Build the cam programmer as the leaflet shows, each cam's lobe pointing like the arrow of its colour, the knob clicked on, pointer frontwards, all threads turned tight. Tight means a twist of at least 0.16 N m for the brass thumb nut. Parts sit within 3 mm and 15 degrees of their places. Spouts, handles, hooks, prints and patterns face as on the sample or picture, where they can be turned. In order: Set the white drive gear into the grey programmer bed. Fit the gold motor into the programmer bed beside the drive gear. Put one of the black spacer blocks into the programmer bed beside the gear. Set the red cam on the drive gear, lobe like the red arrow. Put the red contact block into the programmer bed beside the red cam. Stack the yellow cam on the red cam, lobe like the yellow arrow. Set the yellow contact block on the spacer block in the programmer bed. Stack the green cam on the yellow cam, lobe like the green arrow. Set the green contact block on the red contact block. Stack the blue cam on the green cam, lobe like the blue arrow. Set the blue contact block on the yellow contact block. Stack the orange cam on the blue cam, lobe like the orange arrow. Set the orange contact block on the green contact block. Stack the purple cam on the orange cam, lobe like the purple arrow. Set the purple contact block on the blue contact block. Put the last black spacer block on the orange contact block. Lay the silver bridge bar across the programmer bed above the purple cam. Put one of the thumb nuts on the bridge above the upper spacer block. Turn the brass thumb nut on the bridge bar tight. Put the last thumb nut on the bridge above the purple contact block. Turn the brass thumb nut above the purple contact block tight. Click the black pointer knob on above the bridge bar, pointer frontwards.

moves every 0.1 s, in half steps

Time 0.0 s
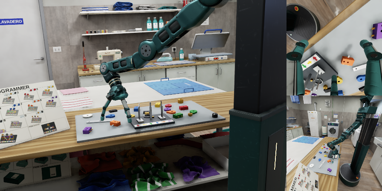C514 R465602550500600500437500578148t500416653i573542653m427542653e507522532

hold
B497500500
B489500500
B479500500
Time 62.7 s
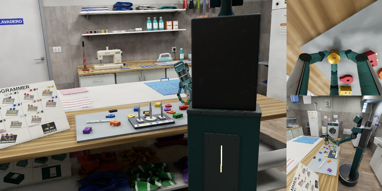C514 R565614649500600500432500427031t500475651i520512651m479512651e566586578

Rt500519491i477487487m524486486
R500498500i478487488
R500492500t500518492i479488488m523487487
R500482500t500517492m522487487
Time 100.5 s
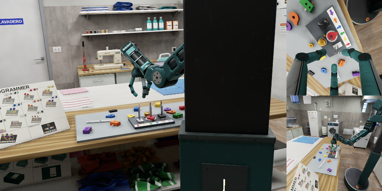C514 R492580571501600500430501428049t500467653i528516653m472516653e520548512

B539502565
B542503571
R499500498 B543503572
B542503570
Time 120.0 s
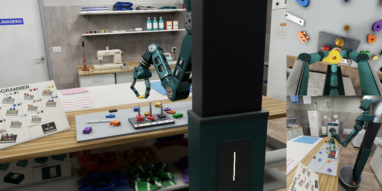C514 R497583578499600501599501490037t500474652i524514652m477513652e537571533

R541498459499554498500
R526506474499536498500
R513512486499520498500
R506514494
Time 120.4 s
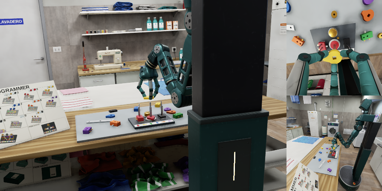C514 R504584572500600500592500461037t500474652i524514652m477513652e541575525

R502510499
R500506500500500500500
hold
hold
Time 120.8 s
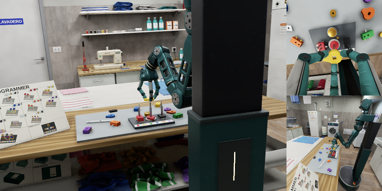C514 R504585572500600500592500460037t500474652i524514652m477513652e541575524

hold
R500504500500504500500
R499508498500506500500
R499512498
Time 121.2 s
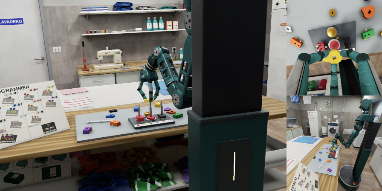C514 R504587571500600500591500458037t500474652i524514652m477513652e541576523

R500516500
R502522499
R502524499
R500524500
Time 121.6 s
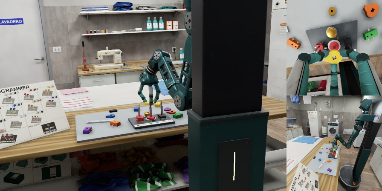C514 R504591571500600500591500458037t500474652i524514652m477513652e543577520

R500526500
R500532500
R500538500
R500550500
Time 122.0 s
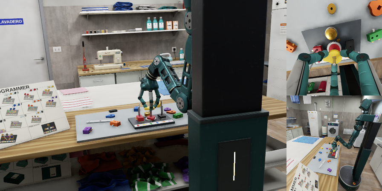C514 R504599571500600500591500458037t500473652i523514652m477513652e545578516

R500558500
R499548498
R500530500
R500514500
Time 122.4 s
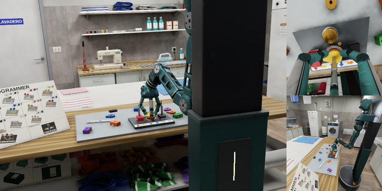C514 R504608571500600500591500458037t500474652i523514652m477513651e547579511

R500504500
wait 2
Rt500506498i491495497m509495497
R500504500t500501500i499500500m501500500
R500502500t500499500i501500500m499500500
R500500500t500499500i501501500m499501500
R500494500t500498500i501501500m498501500
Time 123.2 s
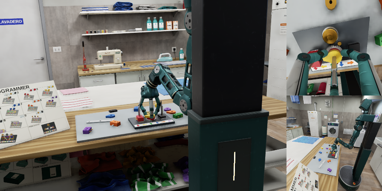C514 R504608571500600500591500458042t500471652i525515652m475514652e547579511

R500484500t500497500i502501500m498501500
R500466500t500494500i505503500m495503500
R500450500
R500430500m497502501
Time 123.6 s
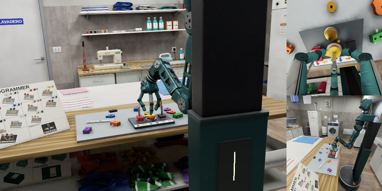C514 R504599571500600500591500458052t500466652i530517652m471517652e546579514

R501418502m498501501
R501426511500504500500
R504444528500510500500t500502500i498499500m502499500
R509466557499518498500t500504499i494497498m506497498
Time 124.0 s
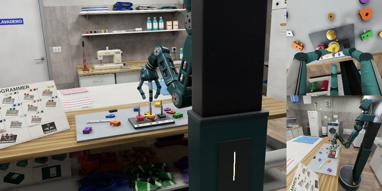C514 R505585576500600501588501453052t500466652i530517652m470517652e541575524

R515484583497524499500t500501500i498499500m502499500
R517498600500528500500t500504499i494497498m506496498
R520506608500528500500t500499501i501501501m498501501
R521512610500528500500
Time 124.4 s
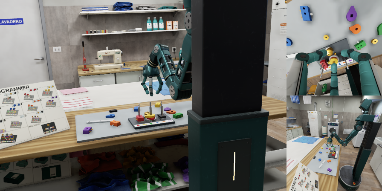C514 R509585598500600499577499436045t500468652i526515652m474515652e540569537

R519514611503526501500m497502501
R518516609503524501500
R518518609502524499500
R520520608502524499500
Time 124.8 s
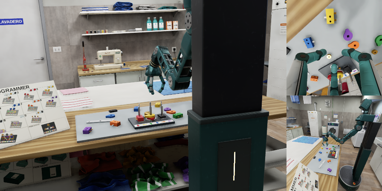C514 R512588622500600498563499423049t500467653i528516652m472516652e539561550

R519518607504522500500
R516516599504518500500
R514514586503516501500
R511512565503512501500
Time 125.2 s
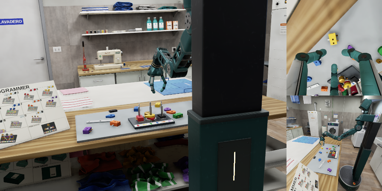C514 R516591642500600499552499415049t500467653i528516652m472516652e540548563

R507508542503508501500
R502504520
hold
hold
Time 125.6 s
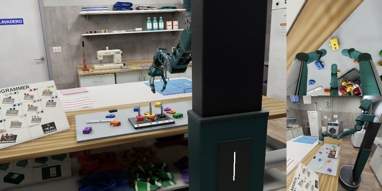C514 R517592646500600500550500414049t500467653i528516652m472516652e540543567

R500502500
R500510500e500510500
R500526500e500526500
R500542500e500538500
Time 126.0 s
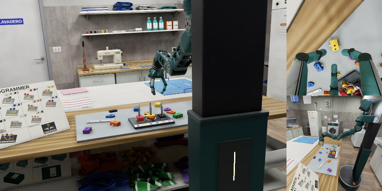C514 R517596646500600500550500414049t500467653i528516652m472516652e540546566

R500548500e500542500
R500546500e500542500
R500540500e500540500
R500530500e498538501
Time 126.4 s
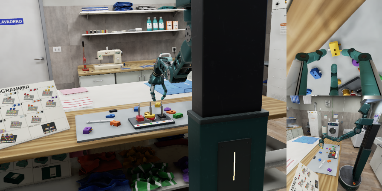C514 R517606646500600500550500414049t500467653i528516652m472516652e540555566

Re498524501
R500502500
hold
hold
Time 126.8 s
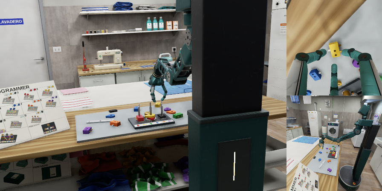C514 R517607646500600500550500414049t500467653i528516652m472516652e540558566

hold
R500514500
R502528499
R502532499
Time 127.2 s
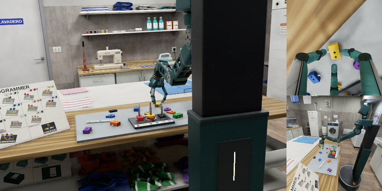C514 R517611646500600500550500414049t500467653i528516652m472516652e540559566

R502526499502500499500t500503500i498499500m502499500
R500518500t500505500i496498500m504498500
R500512500t500505500
R500508500t500505500i496498500m504498500
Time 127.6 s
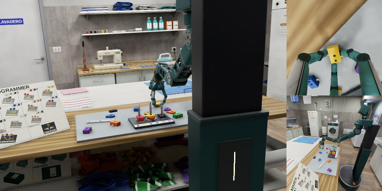C514 R517614646500600500550500414041t500472653i525514652m475515652e540559566

Rt500504500i496498500m504498500
Rt500504499i496498499m504497499
R500500500t500511495i487492494m513492494
Rt500517492i479488489m520488489
